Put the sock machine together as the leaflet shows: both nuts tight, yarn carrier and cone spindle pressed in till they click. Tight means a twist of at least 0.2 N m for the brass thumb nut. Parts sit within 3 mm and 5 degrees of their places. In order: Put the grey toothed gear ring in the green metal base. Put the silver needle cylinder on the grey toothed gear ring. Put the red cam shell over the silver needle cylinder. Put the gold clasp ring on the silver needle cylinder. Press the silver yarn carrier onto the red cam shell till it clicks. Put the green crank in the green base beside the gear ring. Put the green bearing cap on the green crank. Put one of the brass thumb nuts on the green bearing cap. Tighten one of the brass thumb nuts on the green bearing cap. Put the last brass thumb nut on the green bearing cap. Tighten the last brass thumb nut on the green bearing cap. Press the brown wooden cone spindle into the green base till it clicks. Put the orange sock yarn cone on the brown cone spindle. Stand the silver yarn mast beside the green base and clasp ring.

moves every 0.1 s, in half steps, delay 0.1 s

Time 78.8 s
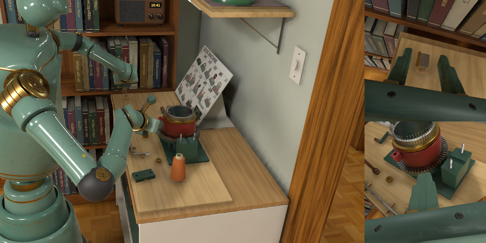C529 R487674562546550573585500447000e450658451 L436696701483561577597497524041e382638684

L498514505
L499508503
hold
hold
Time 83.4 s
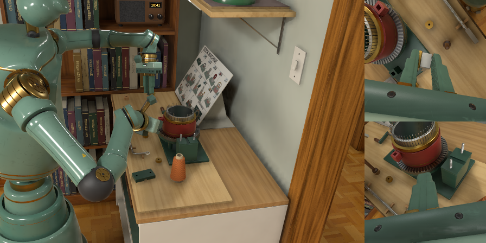C529 R487674562546550573585500447000e450658451 L473672625505593464421526556020e407632678

L532480426459452525500
L533480428458452528500
L534480430460452527500
L534478430461454526500e518526481
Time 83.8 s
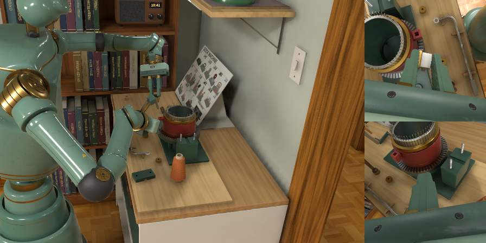C529 R487674562546550573585500447000e450658451 L481668609508581442403521515020e413635674

L531480438463458526500
L525486453472468520500
L515492471483480510500
L506496484491490504500
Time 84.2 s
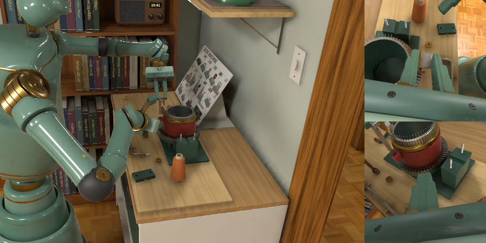C529 R487674562546550573585500447000e450658451 L488664596515566426402502482020e416639670

L501498493496496502500
hold
L498500501
hold
